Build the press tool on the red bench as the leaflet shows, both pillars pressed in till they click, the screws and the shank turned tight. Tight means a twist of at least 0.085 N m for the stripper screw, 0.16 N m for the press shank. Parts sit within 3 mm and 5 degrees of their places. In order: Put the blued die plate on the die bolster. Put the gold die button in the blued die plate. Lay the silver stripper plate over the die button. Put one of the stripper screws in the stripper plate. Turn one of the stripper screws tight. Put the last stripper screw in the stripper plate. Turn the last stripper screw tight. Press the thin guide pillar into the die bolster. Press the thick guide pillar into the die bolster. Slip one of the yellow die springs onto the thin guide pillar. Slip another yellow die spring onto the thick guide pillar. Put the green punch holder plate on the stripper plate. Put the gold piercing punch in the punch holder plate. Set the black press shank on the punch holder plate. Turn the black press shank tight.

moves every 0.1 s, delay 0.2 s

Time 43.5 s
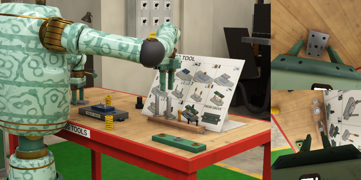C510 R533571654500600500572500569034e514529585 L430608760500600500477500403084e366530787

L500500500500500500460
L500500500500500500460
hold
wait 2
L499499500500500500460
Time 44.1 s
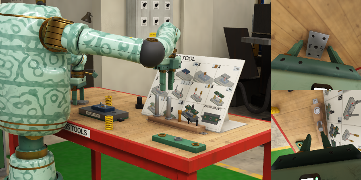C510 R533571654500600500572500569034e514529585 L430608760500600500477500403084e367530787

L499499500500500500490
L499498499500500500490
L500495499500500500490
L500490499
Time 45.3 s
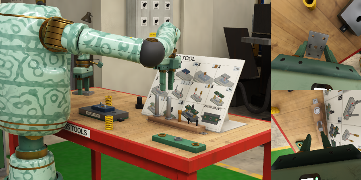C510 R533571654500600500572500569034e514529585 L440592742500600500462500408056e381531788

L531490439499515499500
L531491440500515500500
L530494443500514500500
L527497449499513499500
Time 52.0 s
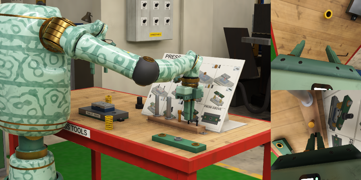C510 R553597640499600501573500569009e509544583 L455571769500600500428500431072e386523789

R482479505500485501500
R469484509500473501500
R458488513500463501500
R449492516500456501500
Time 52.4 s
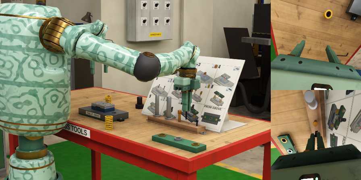C510 R550588641500600501564500577009e510540581 L455571769500600500428500431072e386523789

R445494517500453501500
R444495517501452501500
R446495518501451501500
R447495521500450502500e503510520
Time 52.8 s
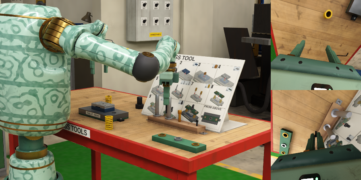C510 R529584648500600500508500600009e509540579 L455571769500600500428500431072e386523789

R448495524500451502500e504511528
R450495527500451501500e505510534
R452495529501451501500e504509542
R454495532501452501500e503509547
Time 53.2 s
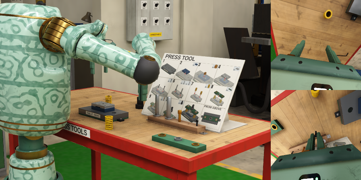C510 R507582657500600500439500579009e510544586 L455571769500600500428500431072e386523789

R456495534501452501500e502502551
R458495537501452501500e501495554
R459495539501452501500e496495556
R460496540501452501500e491496557
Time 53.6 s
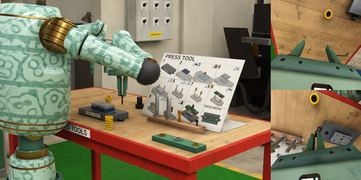C510 R486580670500600499402500517009e512546606 L455571769500600500428500431072e386523789

R461496541501453501500e487495555
R464499538501457501500e482499549
R468502534501462501500
R477507525501472501500e481511527
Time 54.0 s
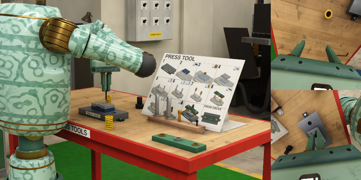C510 R469578687501600499415500448009e508544631 L455571769500600500428500431072e386523789

R486510515501483501500e488509514
R494508506501492501500e495506505
R498503501
hold
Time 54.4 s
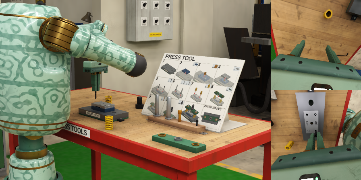C510 R458581699500600499445499416009e500546644 L455571769500600500428500431072e386523789

R500499500
R500500500
R500505500500500499500
R500510499500500498500
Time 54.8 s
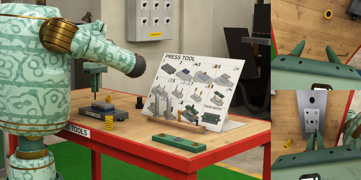C510 R458582699500600499447499415009e500547644 L455571769500600500428500431072e386523789

R500508499
R500505500
R500503500
R500503500
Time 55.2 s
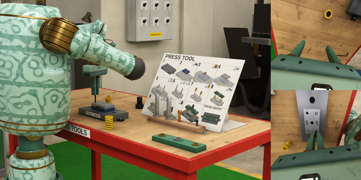C510 R458585699502600499447500415009e499549644 L455571769500600500428500431072e386523789

hold
hold
hold
R499509499
R499517499
